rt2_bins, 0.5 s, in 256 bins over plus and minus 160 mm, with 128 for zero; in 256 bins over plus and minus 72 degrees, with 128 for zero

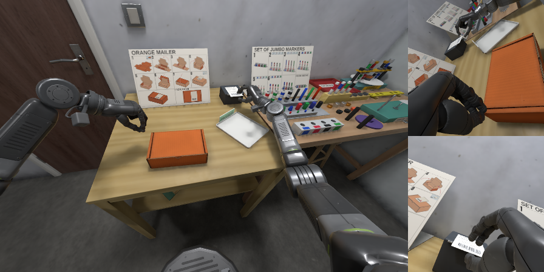R 784 -369 893, 75 33 -58, 63 -6 78, 19, tips 15 31 124, 23 65 125, 6 66 125, -10 40 65, -21 39 59. L 567 121 923, 8 -16 -98, -40 90 -18, 0, tips 15 -42 124, 24 -51 125, 6 -51 125, -10 -41 60, -21 -40 55. Base. Head -12 36. Camera 159 -19 1268, 68 -17 -71, -21 -98 3

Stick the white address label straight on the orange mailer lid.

0 148 128 120 128 128 128 198 128 125 129 128 128 129 128 128 129 128 128 128 128 128 129 128 128 128 128 128 128 254 128 128 128 128 128 128 128 128 128 128 128 128 128 128 128 128 128 128 128 128
